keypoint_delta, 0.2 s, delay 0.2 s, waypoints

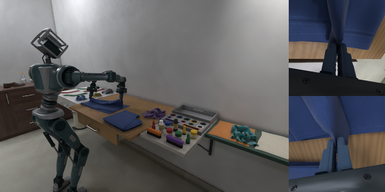R -251 485 1507, -11 98 -15, 61 18 77, 5. L -643 517 1704, -23 93 -28, -57 -36 -74, 5. Base. Camera 1403, 0 29 96, 100 1 0

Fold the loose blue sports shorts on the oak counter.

R483467477501501504496499496 L484479480514509518510503512 B500500500
